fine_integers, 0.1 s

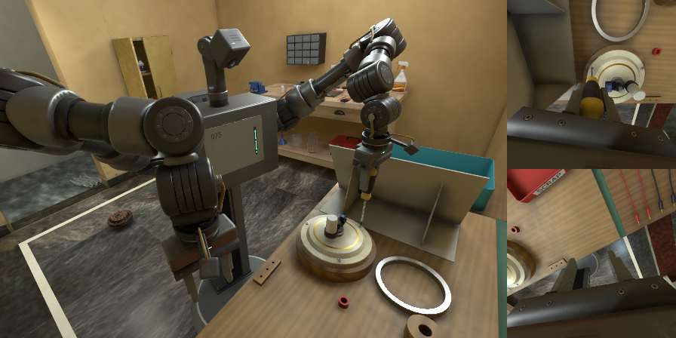R 491 -270 248, 0 0 -100, 0 -100 0, 56. L 461 238 236, 0 0 -100, 5 -100 0, 29. Base. Camera 787 -345 634, -75 46 -48, 56 83 -7
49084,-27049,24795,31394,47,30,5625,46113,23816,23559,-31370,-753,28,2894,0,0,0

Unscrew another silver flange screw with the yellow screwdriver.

49049,-27069,24796,31397,47,47,5625,46257,23871,23645,-30289,8187,13,0,1,-3,-2
